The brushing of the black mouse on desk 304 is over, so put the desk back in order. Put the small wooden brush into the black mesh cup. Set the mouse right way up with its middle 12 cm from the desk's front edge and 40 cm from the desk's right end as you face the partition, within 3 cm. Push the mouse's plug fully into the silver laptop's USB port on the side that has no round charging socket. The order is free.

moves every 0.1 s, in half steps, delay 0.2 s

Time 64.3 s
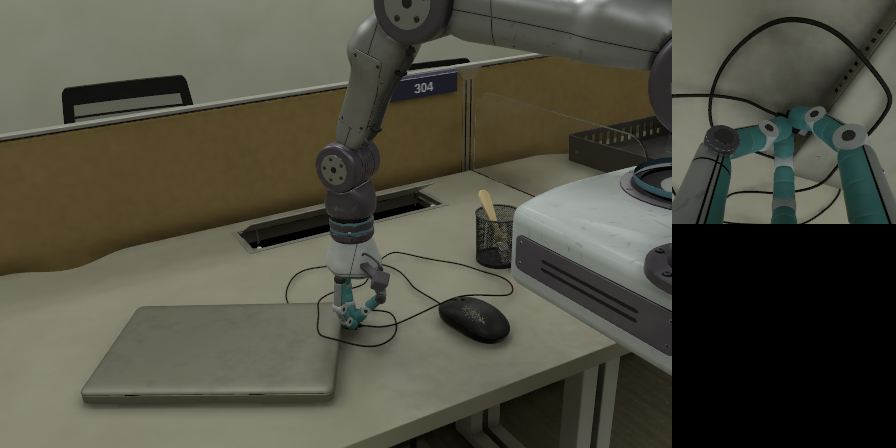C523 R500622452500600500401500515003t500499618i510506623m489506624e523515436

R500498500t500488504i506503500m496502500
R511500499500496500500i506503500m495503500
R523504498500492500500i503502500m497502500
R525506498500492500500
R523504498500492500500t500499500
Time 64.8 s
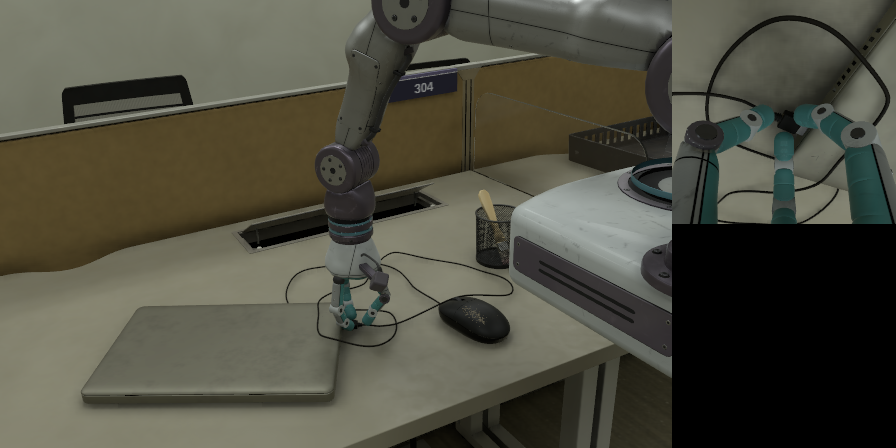C523 R501622452500600500401500513020t500484623i515508623m486508623e524515436

R516502500
R508500499
hold
hold
R536500494
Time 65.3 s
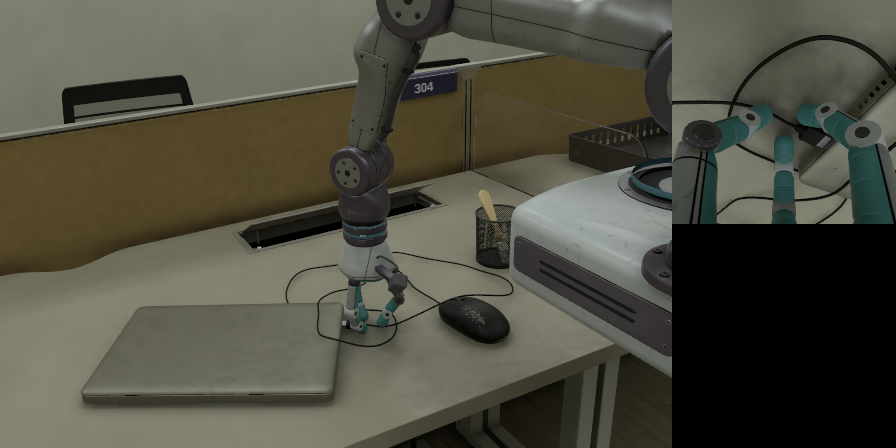C523 R504623452500600500400500509021t500483623i515509623m485509623e525514437

R565500492t500504500i497498500m504498500
R558498494
R525498498t500505500i496498500
Ri496498500m503498500
Rt500503499i497498499m504498499
Rt500507496i491495495m510494495
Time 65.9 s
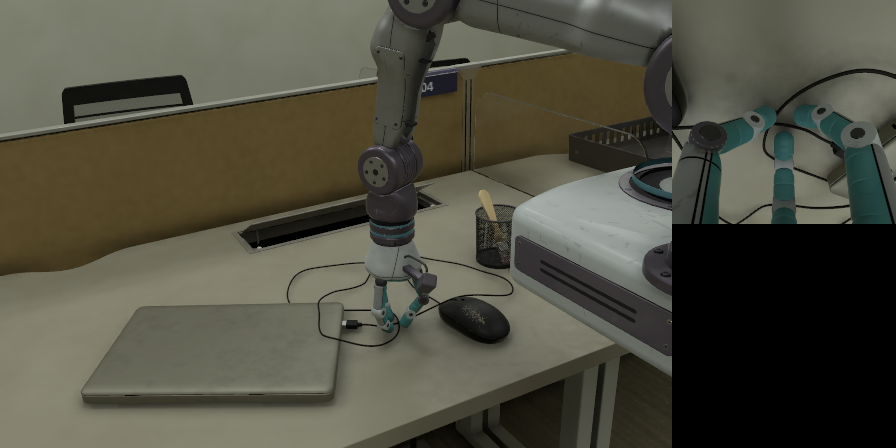C523 R513623451500600500400500509014t500487623i513507623m488507623e527512439

Rt500502499i498499499m502499499
Rt500504498i494497497m505497497
R489498501t500505498i493496496m507496496
R430500508m507496496
R379500515t500497502i503502502m498501502
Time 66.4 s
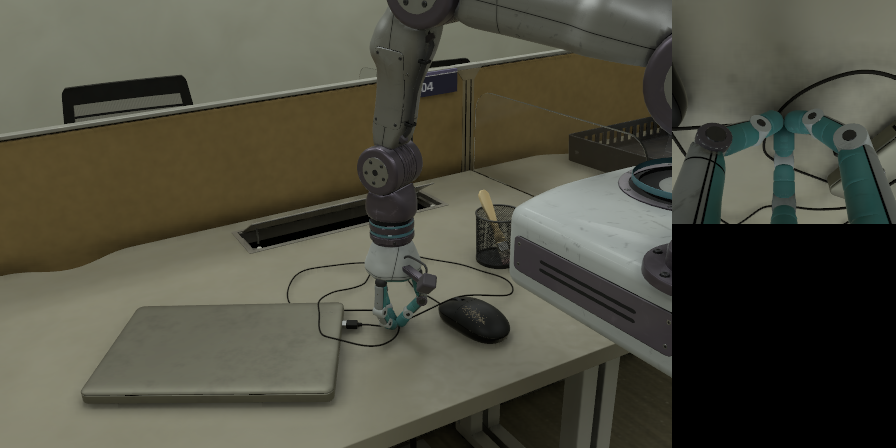C523 R513623451500600500400500509001t500492621i506504620m494503620e527512439

R423498507t500495502i505503503m495503503
R496496499t500495502m495503503
R531500495t500496502
R517498499
R502498501t500500501i500500501
